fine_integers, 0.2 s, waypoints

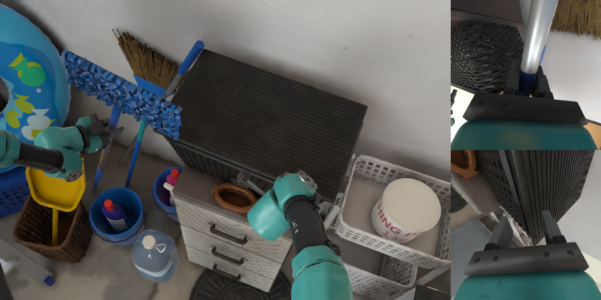R 638 -98 246, 70 6 -71, 71 5 70, 56. L 616 437 144, 86 -34 -39, 48 81 34, 23. Camera 182 -174 1227, 43 23 -87, 50 -87 1
63838,-9760,24643,17045,18432,7570,5583,61632,43735,14360,7311,18352,54,2335

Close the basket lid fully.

60303,-10144,25982,16549,18041,8172,5583,64330,42099,13685,7363,18585,184,9
